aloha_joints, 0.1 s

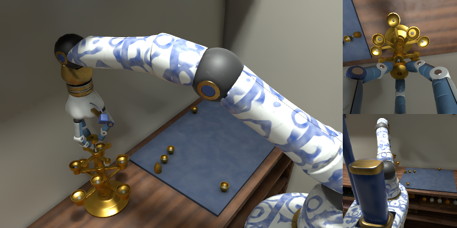R joints -23 49 -11 50 8 81 -37, 637 186 259, 2 0 -100, 62 78 1, 26, tips 0 -22 146, 18 10 146, -18 11 146. Torso joints 584. Base. Camera 58 525 802, 53 -60 -60, -77 -64 -3
[-0.401, 0.849, -0.195, 0.874, 0.137, 1.408, -0.649, 0.19, 0.000, -0.022, 0.146, 0.018, 0.010, 0.146, -0.018, 0.011, 0.146, 0.584, 0.000, 0.000, 0.000]

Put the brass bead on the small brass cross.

[-0.392, 0.855, -0.189, 0.875, 0.146, 1.403, -0.656, 0.08, 0.000, -0.014, 0.142, 0.005, 0.003, 0.140, -0.005, 0.005, 0.140, 0.584, 0.000, 0.000, 0.000]
